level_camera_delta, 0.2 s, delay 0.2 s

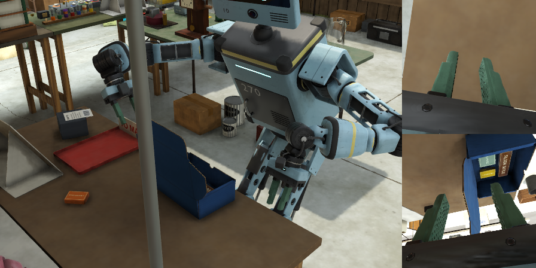R -253 721 1439, 38 82 -43, 75 -1 66, 54. L 200 841 1110, -31 91 -29, -68 0 73, 28. Base. Camera 956, -1 48 88, 100 2 0

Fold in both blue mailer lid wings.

R505505501498506502504 L491496498498514501527 B500500500
